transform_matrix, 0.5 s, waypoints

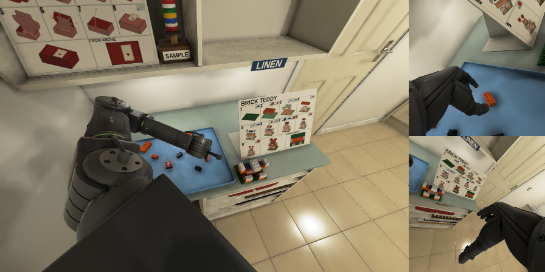R 351 -241 366, 0 0 -100, 92 39 0, 81, tips 13 -10 103, 18 89 104, 3 90 105, -11 90 102, -24 88 86. L 393 297 59, 0 0 -100, -89 -46 0, 27, tips 13 -12 105, 12 -67 105, 5 -37 62, -8 -34 56, -18 -33 50. Base. Head 43 49. Camera 109 53 612, 48 45 -75, 68 -73 0
right matrix: -0.389 0.921 0.003 0.351 0.921 0.389 0.000 -0.241 -0.001 0.003 -1.000 0.366; gripper: 0.081; thumb: 0.013 -0.010 0.103; index: 0.018 0.089 0.104; middle: 0.003 0.090 0.105; ring: -0.011 0.090 0.102; little: -0.024 0.088 0.086
left matrix: 0.460 -0.888 -0.002 0.393 -0.888 -0.460 0.000 0.297 -0.001 0.002 -1.000 0.059; gripper: 0.027; thumb: 0.013 -0.012 0.105; index: 0.012 -0.067 0.105; middle: 0.005 -0.037 0.062; ring: -0.008 -0.034 0.056; little: -0.018 -0.033 0.050
base: 0.000 0.000 0.000
head: 0.749 0.849

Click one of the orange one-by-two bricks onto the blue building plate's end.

right matrix: -0.389 0.921 0.004 0.351 0.921 0.389 0.001 -0.240 0.000 0.004 -1.000 0.366
left matrix: 0.459 -0.888 -0.003 0.392 -0.888 -0.459 -0.001 0.296 -0.001 0.003 -1.000 0.024; thumb: 0.013 -0.012 0.104
head: 0.747 0.849
